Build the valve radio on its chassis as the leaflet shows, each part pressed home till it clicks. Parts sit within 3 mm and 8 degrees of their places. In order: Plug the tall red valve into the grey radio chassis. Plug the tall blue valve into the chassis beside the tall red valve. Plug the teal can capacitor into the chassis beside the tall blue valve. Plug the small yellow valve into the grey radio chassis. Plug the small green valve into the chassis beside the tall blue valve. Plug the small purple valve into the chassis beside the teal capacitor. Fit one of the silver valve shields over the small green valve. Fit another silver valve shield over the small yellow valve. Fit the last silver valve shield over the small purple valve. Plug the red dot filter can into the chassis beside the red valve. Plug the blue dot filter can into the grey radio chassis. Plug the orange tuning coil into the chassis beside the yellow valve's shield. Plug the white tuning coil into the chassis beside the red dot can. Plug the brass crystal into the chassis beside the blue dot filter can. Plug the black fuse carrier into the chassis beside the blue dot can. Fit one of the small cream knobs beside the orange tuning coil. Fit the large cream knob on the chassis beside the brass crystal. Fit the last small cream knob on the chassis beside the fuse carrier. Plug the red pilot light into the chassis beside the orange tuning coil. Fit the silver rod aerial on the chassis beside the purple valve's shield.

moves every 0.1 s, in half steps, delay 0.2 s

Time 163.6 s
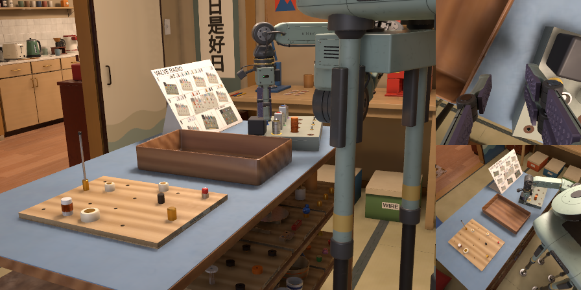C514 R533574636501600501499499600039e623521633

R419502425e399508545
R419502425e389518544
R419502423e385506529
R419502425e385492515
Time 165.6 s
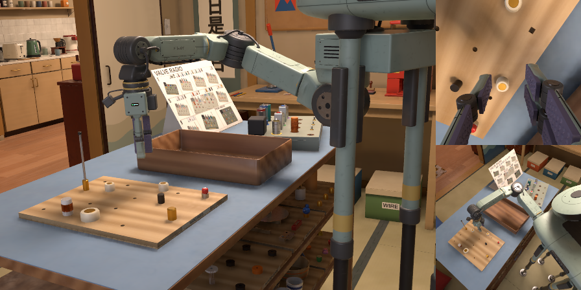C514 R447578555501600500499500600039e511523617

R417510426
R417512426
R419514429
R420518431
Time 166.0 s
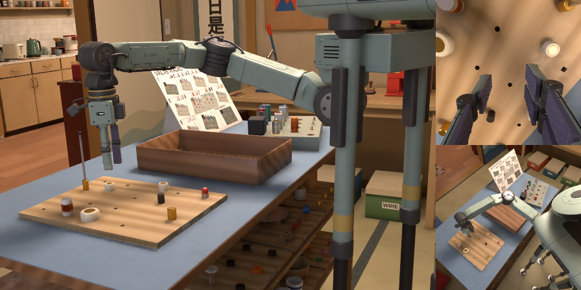C514 R430580538502600500499500600039e497526597

R424524435
R445530456
R469534478
R484522496
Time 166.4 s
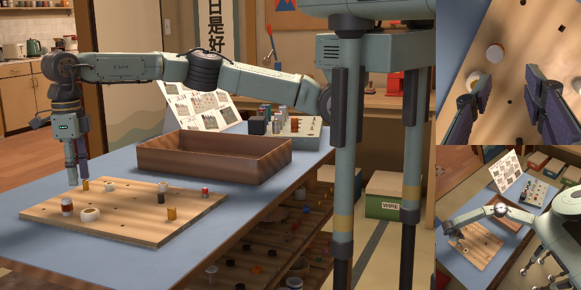C514 R414584523502600500499500600039e489533571

R494506501
hold
hold
hold
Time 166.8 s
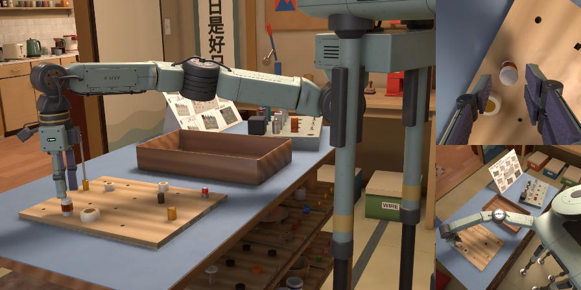C514 R410588520501600500499500600039e488536564

hold
R500522500
R500542500500500500492
R500546502
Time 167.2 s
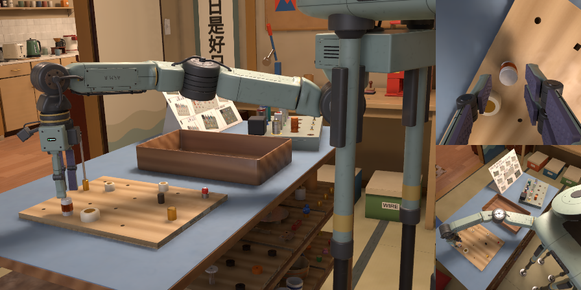C514 R410588520500600500499500600039e488536564

R500530502
R500514500
R500504500
hold
